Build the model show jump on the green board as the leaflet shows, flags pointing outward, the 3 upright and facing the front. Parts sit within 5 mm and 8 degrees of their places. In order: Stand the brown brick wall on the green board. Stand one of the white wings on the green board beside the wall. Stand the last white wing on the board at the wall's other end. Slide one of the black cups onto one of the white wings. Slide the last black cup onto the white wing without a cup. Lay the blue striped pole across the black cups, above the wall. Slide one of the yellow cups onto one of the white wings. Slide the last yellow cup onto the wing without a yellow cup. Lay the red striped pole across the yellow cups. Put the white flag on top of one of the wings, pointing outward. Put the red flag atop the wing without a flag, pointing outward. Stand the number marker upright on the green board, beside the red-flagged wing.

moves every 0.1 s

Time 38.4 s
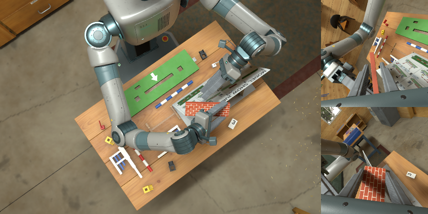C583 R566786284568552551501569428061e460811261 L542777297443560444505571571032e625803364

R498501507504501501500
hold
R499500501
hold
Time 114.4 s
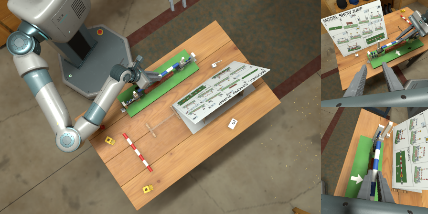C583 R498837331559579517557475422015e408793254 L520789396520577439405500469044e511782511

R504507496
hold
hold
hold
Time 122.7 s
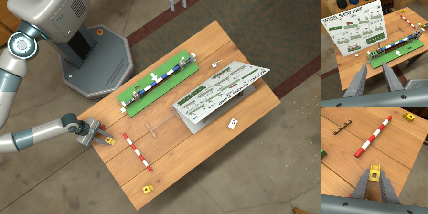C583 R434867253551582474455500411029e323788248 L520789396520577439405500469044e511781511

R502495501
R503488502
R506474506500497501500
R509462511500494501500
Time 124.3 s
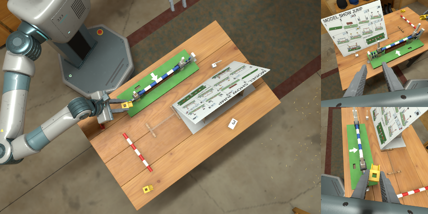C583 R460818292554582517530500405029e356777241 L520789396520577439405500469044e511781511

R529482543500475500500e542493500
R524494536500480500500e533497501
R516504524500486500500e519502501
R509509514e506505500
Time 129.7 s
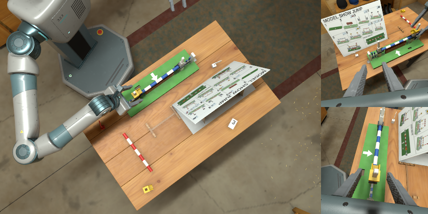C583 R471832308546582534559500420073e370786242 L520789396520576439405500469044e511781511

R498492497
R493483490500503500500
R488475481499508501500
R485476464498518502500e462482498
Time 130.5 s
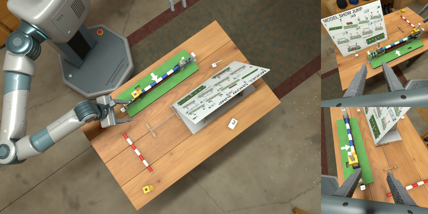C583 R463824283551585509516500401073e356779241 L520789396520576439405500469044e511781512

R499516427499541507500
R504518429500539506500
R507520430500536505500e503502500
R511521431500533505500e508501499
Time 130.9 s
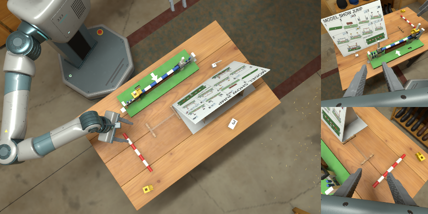C583 R463830259544589488472501404073e356780241 L520789396520577439405500469044e511781512

R513522433500531505500
R517522434501529504500
R518523435501528504500
R520524436501527503500
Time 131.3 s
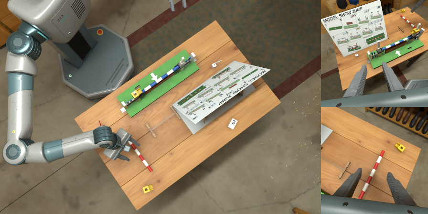C583 R468837237533591476441500419073e363781241 L520789396520577439405500469044e511782511

R521524438501526503500
R523524439501525502500
R524524440502524502500
R524524441502522502500
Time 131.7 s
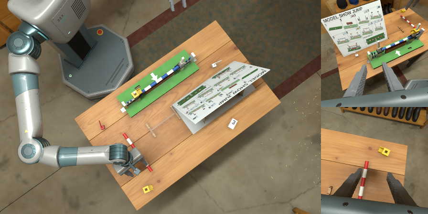C583 R475845216523593471420500440073e376784242 L520789396520577439405500469044e511781511

R524523444502521502500
R522521451501518501500
R519518460500516501500
R514513470500511501500
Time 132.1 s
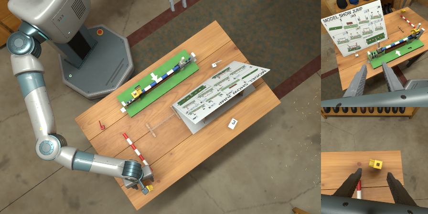C583 R482851199514594469409500458073e391787246 L520789396520577439405500469044e511781511

R510509480500508501500
R507505489
hold
hold
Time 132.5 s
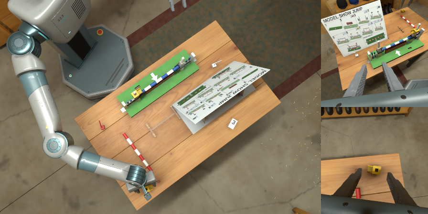C583 R483853195512594469407499463073e398788248 L520789396520576439405500469044e511781511

hold
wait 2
R502508499
R503515497
R504523495499500499500
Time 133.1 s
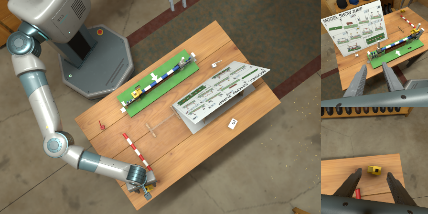C583 R484853195512594468407499463073e398788249 L520789396520576439405500469044e511781511

R505528494
R504530493
R504529493
R503524494
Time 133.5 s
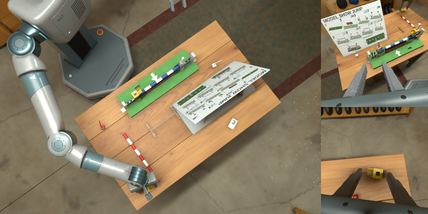C583 R485863193513594468407500463073e401793250 L520789396520577439405500469044e511781511

R503519496
hold
hold
R501502500
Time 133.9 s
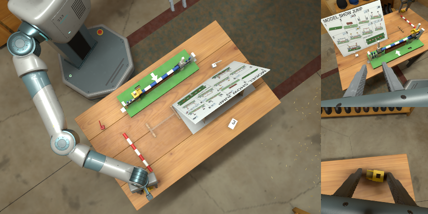C583 R485868192513594468407500463073e402795251 L520789396520576439405500469044e511781511

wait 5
R501502500
hold
hold
R501501501500500500460
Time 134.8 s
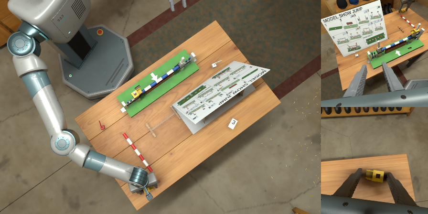C583 R485868192513594468407500463073e402795251 L520789396520577439405500469044e511781511

R501501501500500500460
R501501500500500500460
R501501500500500500490
R501497501500500500490
R502492502500500501490
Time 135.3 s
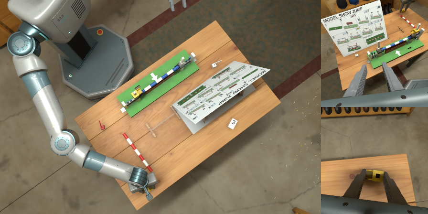C583 R485868192513594468407500463048e402795251 L520789396520577439405500469044e511781511

R503482506499497503500
R504471514498492506500
R507464527497485511500e500477498
R510462541497477517500e509472501
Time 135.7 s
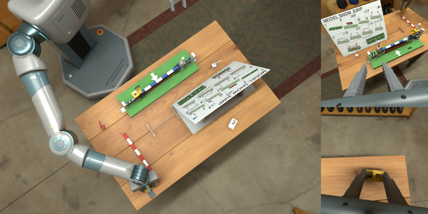C583 R486860195511594467411495456048e402791250 L520789396520577439405500469044e511781512

R514465553497470522500
R515469559498466525500
R515472562500465526500
R515474564503464526500
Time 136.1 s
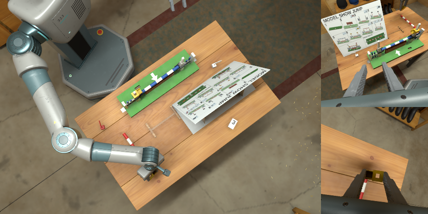C583 R490848214499594465437472428048e409782253 L520789396520577439405500469044e511782511

R516475565506464526500
R516475566509464526500
R516475566511464525500
R516476566513464523500
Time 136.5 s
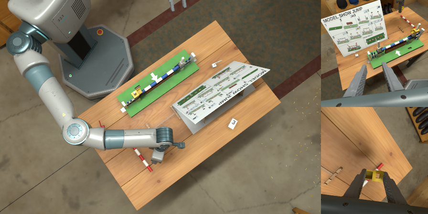C583 R495839236485594469482467407048e422775261 L520789396520577439405500469044e511782511

R516477566515463521500e534479527
R517477567518463520500e533472531
R517478567520463518500e532467533
R518478568521463516500e530468535
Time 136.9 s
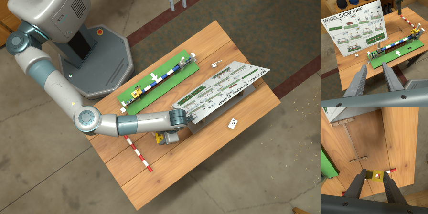C583 R500831258474594478530486406048e435767272 L520789396520576439405500469044e511781511

R518479568523463513500e527473534
R519479568524463511500e524476535
R519480568525463509500e521484533
R519481568526463506500e520485532
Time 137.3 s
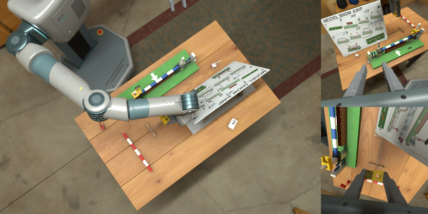C583 R505825278468594489563513424048e445759286 L520789396520577439405500469044e511781511

R520482569527462503500e518490529
R520482569527462501500
R521483570527462498500
R521484570527462495500
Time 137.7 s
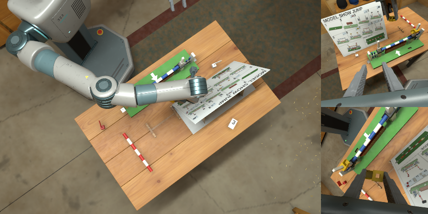C583 R511818302466594503588533465048e452757297 L520789396520577439405500469044e511781511

R522485570526462492500
R522485569525462489500
R522486568523463487500
R522489566521464485500
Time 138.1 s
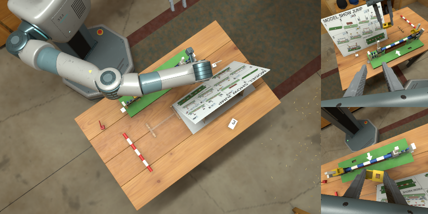C583 R518812328471594518594524523048e456758305 L520789396520577439405500469044e511781511

R520496559518468485500
R517506548514474487500
R513512533510482490500
R509515520506490494500
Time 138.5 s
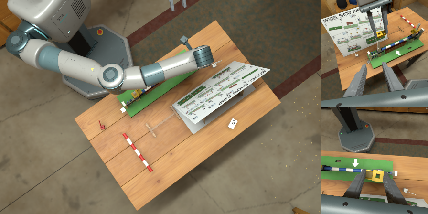C583 R523812346478594527583503555048e458760309 L520789396520576439405500469044e511781511

R505512510503495497500
R503508504
hold
hold
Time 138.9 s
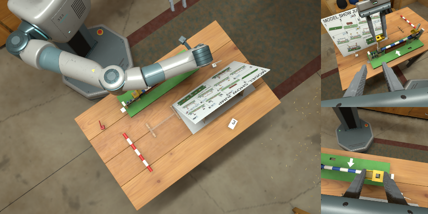C583 R524814348480594528581500559048e458762309 L520789396520577439405500469044e511781511

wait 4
R503501500
hold
hold
hold
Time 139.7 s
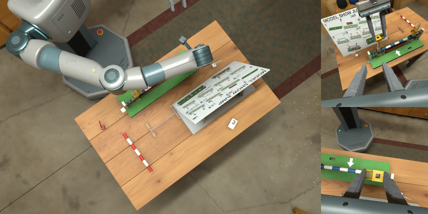C583 R524815348480594528581500559048e458762309 L520789396520577439405500469044e511781511

R502502501
R502504501
R501506502
R501508502
R501508501500499500500
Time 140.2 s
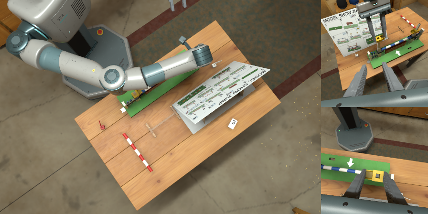C583 R524816349480594528581500559048e458763309 L520789396520577439405500469044e511781511

R502509500
R502508500
R502509500
R502508500
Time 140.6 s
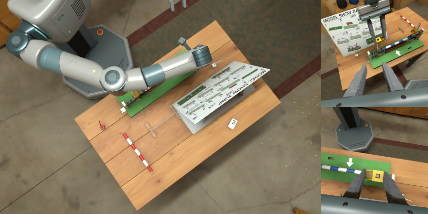C583 R524818349480594528580500560048e458764308 L520789396520577439405500469044e511781511

R502509500
R502509500
R502509501
R502509501
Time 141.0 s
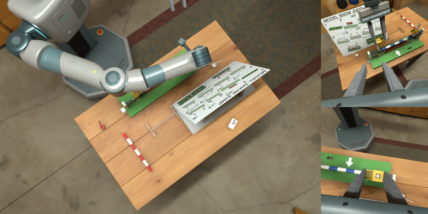C583 R524821349480594528580500560048e458766308 L520789396520577439405500469044e511781511

R502509500
R502509500
R502508500
R502508500
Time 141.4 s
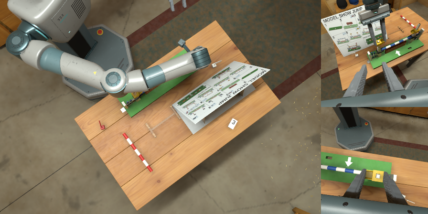C583 R524823349480594528580500560048e458767307 L520789396520577439405500469044e511781511

R502508500
R502509500
R502509500
R502509501
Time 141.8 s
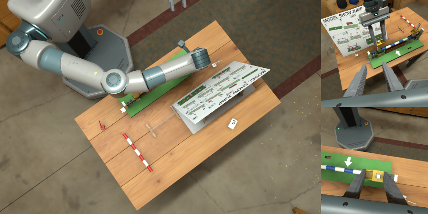C583 R524826349480594528580500560048e458768307 L520789396520577439405500469044e511781511

R502509501
R502509501
R502509500e498498494
R502509500e498498494
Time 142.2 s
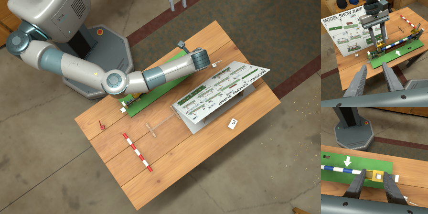C583 R524828349479594528580500560048e458770307 L520789396520577439405500469044e511781511

R502508500e497500493
R502509500
R502509500
R502509500
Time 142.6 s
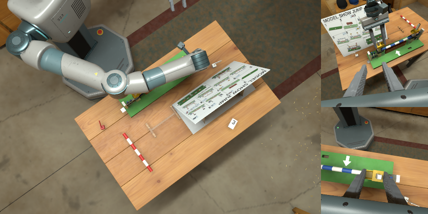C583 R524830349480594528580500560048e458770306 L520789396520576439405500469044e511781511

R502508501
R502508501
R502507500
hold
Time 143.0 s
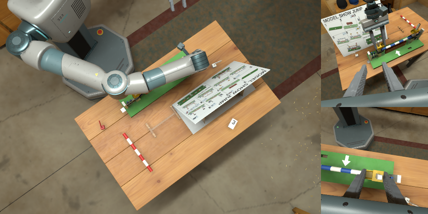C583 R524833349480594528580500560048e458772306 L520789396520577439405500469044e511781511

R502504500
hold
hold
R502502500
hold
hold
hold
R502501500
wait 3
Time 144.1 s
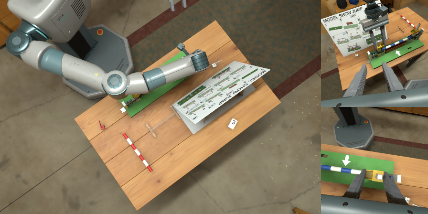C583 R524833349480594528580500560048e458772306 L520789396520577439405500469044e511781511

R502501501500500500515
hold
hold
R502499499
R503494497500501501500
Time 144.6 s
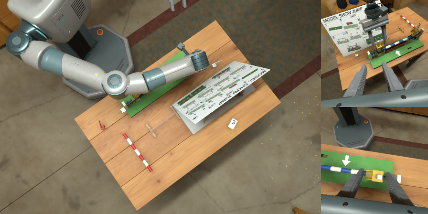C583 R524833349480594528580499560063e458771306 L520789396520576439405500469044e511781511

R505484491500505501500
R506474483500510501500
R505474467501522501500
R502481451502535501500
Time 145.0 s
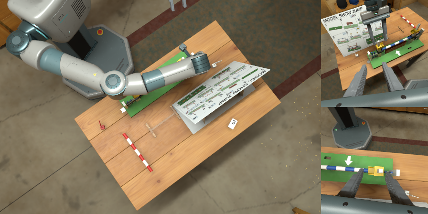C583 R525827345481594530584500554063e457768304 L520789396520576439405500469044e511781511

R499493439504546501500
R497501435504551500500
R494506435505552500500
R491509437505552500500e434499429
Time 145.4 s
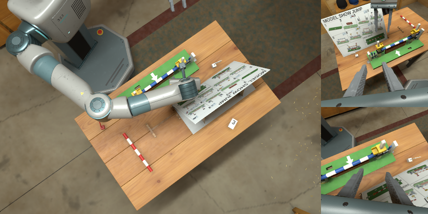C583 R524824322502592539600499497063e442767280 L520789395520577439405500469044e511781511

R488511438505552499500e432499435
R485513438504552498500
R481515438504552498500
R477516439504552497500
